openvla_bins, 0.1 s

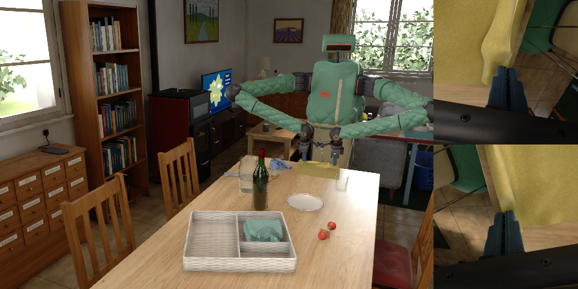R 556 91 2298, 11 83 54, -36 54 -76, 2. L 729 113 2232, 11 83 54, 36 -54 76, 2. Base. Camera 811, 0 -95 -30

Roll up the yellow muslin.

127 129 126 140 129 123 11 127 129 126 140 129 123 0 128 128 128
